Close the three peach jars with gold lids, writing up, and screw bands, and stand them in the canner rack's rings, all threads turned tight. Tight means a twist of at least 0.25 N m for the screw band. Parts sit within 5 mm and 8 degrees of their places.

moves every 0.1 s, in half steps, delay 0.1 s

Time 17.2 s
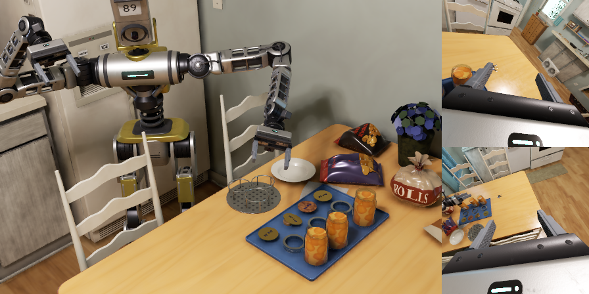C530 R374643610551557436422500438088e302667659 L526712582485531406404472506091e546667700

L501568503500488494500e501536484
L497566501502490492500
L495562503504490493500
L492556504505492491500
Re502500501 L491552503508494490500e497520482
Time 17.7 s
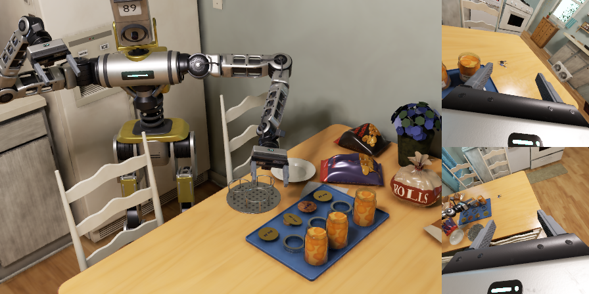C530 R374643610551557436422500438088e302667659 L526730583496533406403478496091e546677696

L491546503508494490500e498516480
L491536501505496491500e498512480
L490536505507498492500
L494526504506498494500
L494522504504498495500
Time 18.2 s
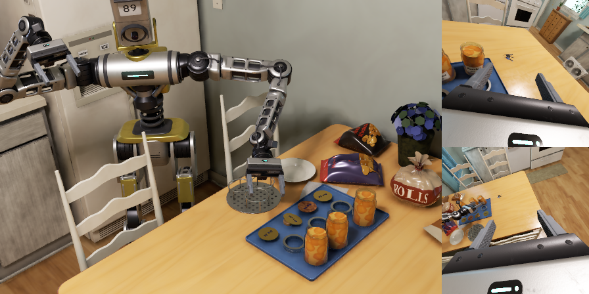C530 R374643610551557436422500438088e303668658 L523741584503538408401487491091e545681691

L497514503503500497500
hold
L500502500
L500500500
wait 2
L501522504509496499497
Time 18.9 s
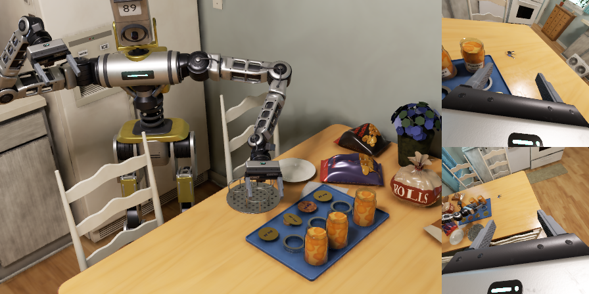C530 R374643610551557436422500438088e303668658 L522743584504540408401489491091e545682690

L503550511518494497500
L505576516527492496500
L506594521535490495497
L506592521535490495500
L504582520531490495500
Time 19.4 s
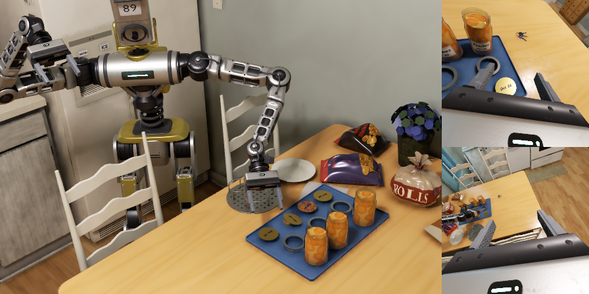C530 R374643610551557436422500438088e303668658 L523761588511559420402495482085e543686686

L503562516524492497500
L503540509516496497500e492506479
L503518505507498498500
hold
hold
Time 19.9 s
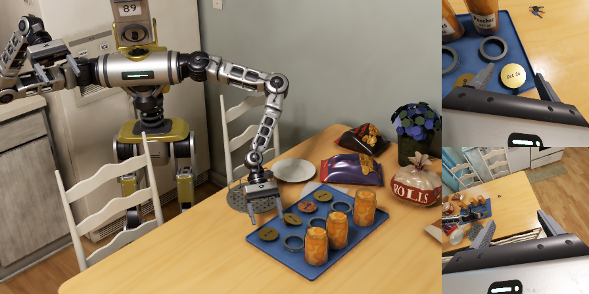C530 R374643610551557436422500438088e303668658 L524773591516570431403500477085e541690680

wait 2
L501508496
L501518490
L500526487
L502530488
L502532492
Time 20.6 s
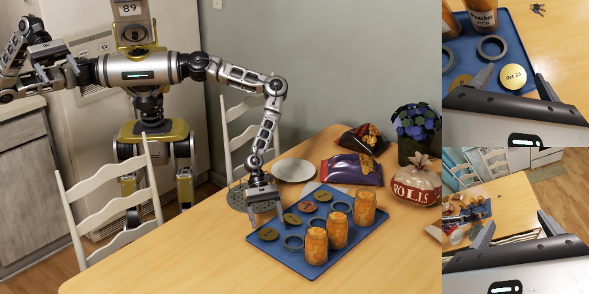C530 R374643610551557436422500438088e303668658 L524776589516570431403500477085e540692678

L499530496
L498522499
L500514500
hold
hold
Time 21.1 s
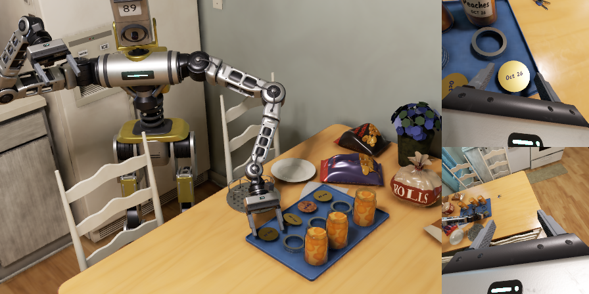C530 R374643610551557436422500438088e303668658 L525783588516570431403500477085e537696676

hold
L500500500500500500480
L500500500
hold
hold
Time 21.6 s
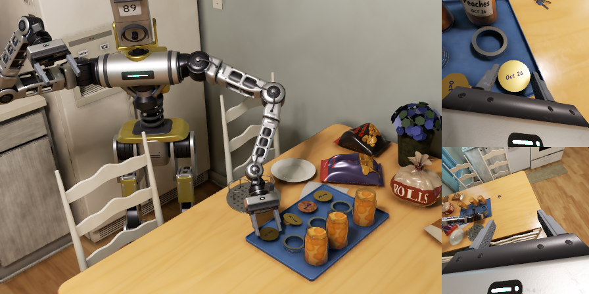C530 R374643610551557436422500438088e303668658 L525783588516570431403500477067e537696676

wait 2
L501476498
L504450495502498501500
L516424489500494500500
L526412479500490500500
L537408470500484500500
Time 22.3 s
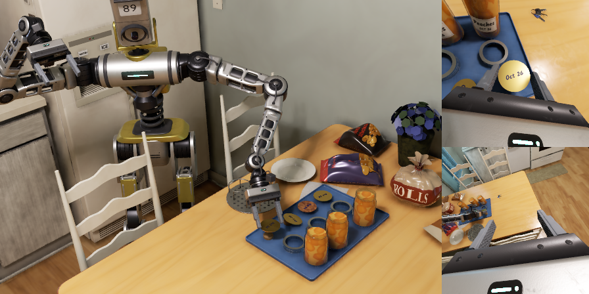C530 R374643610551557436422500438088e303668658 L527771586518570431403500474067e540691677

L546416462500480500500
L561432450500476500500
L572452442500472500500
L572472442500470500500
L566486446500472500500
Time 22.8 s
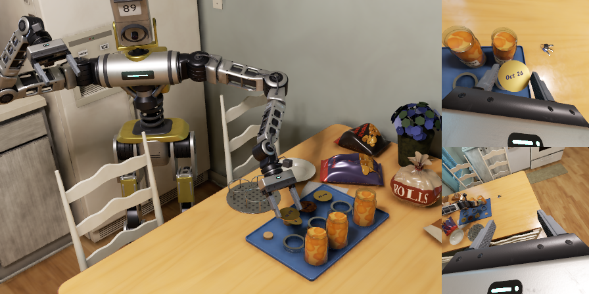C530 R374643610551557436422500438088e303668658 L542753574533571437411500454067e540685675

L551494460500478500500
L534498473498486499500
L517500487
L506500496501498498500
hold
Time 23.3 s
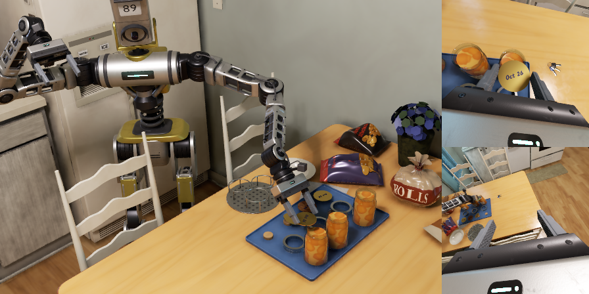C530 R374643610551557436422500438088e303668658 L552752566541570442419500442067e535688665

hold
hold
L509502490
L521504480
L528508471
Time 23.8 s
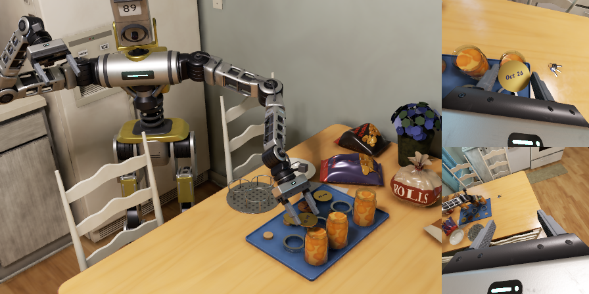C530 R374643610551557436422500438088e303668658 L554752564542571443419501442067e534688664

L531510470
L525512476
L515514486
L506512494
L503510499
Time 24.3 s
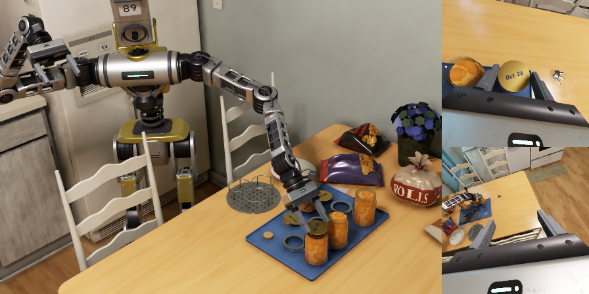C530 R374643610551557436422500438088e303668658 L560755559542571443419501442067e529691658

hold
hold
hold
L501500498500500500510
hold
hold
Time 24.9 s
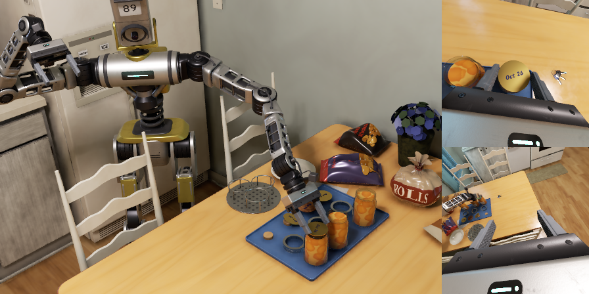C530 R374643610551557436422500438088e303668658 L560756558542570443419501442072e528692657

hold
L497490503
L494472506
L484466522500502500507
L466474546500508500500e543470554
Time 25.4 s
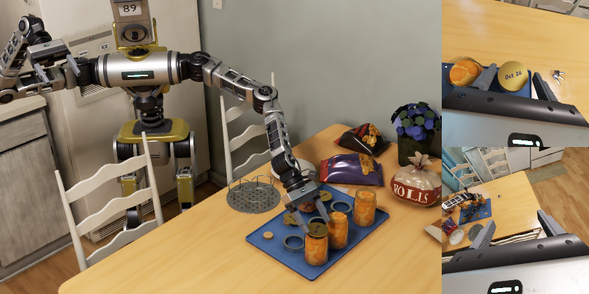C530 R374643610551557436422500438088e303668658 L559753559542570442419501442077e529690658

L455498559500512500506e542476558
L453530560500512500500
L460560552500510500500
L468576540499508502500
L475578530501506503500
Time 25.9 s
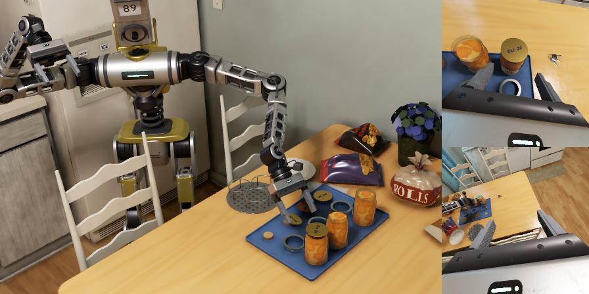C530 R374643610551557436422500438088e303668658 L549756573537570439414501449088e538687671

L482572522502504501500
L489558515500504500500
L491542510
L496524505
hold
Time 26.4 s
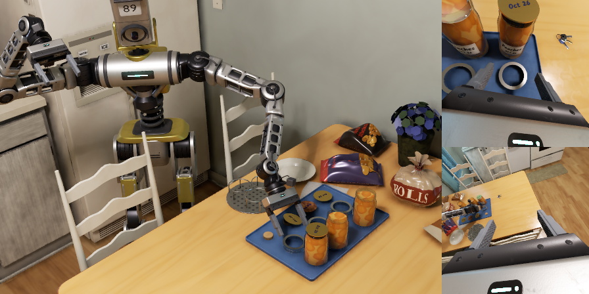C530 R374643610551557436422500438088e303668658 L544773578533570437412500453088e536693671

hold
hold
hold
hold
L504508495
L505518491
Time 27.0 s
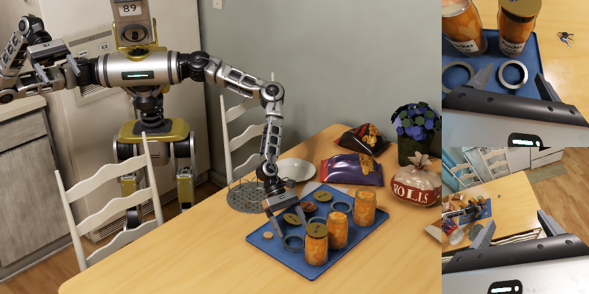C530 R374643610551557436422500438088e303668658 L544775578533570437412500453088e536694671

L506528489
L506532489
L505532491
L502530494
L500522500
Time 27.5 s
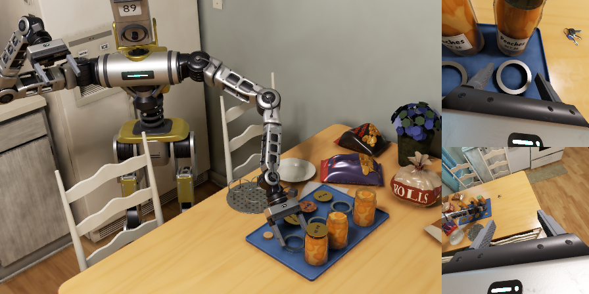C530 R374643610551557436422500438088e303668658 L545782576533571437412500453088e532699667

L500514500
L500506500
hold
hold
L502500501501500498485
